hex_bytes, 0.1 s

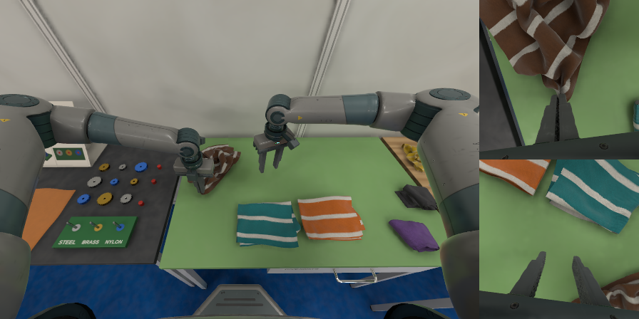R 115 543 445, 1 100 0, -94 1 -35, 50. L -156 618 389, 0 100 1, 100 1 -7, 3. Base. Head 0 48. Camera 1466, 0 75 67, 100 0 0

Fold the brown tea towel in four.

8008008008008008009BB76280D7FE80080177FFFF800800800800800
